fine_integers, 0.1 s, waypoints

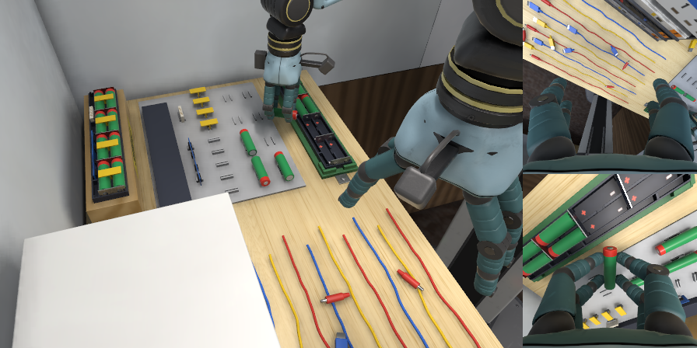R 209 -455 58, 1 1 -100, 87 49 2, 13, tips 19 -14 131, 19 15 131, -19 15 131, -19 -15 131. L 457 -84 268, 0 0 -100, 0 -100 0, 112, tips 19 66 131, 19 -66 131, -19 -66 131, -19 66 131. Base. Camera 716 -43 561, -51 -46 -73, -68 73 0
20861,-45467,5783,15775,27094,242,1318,1857,-1436,13083,1857,1503,13109,-1857,1453,13107,-1857,-1506,13085,45707,-8379,26759,-31394,-4,28,11170,1857,6612,13103,1857,-6614,13101,-1857,-6614,13101,-1857,6616,13100,0,0,0

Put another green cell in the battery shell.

20764,-41174,5705,6934,30490,543,103,1857,-621,12772,1857,129,12594,-1857,237,12632,-1857,-346,12651,45711,-8400,26785,-31406,-2,8,11170,1857,6612,13103,1857,-6614,13101,-1857,-6614,13101,-1857,6616,13100,65,13,7
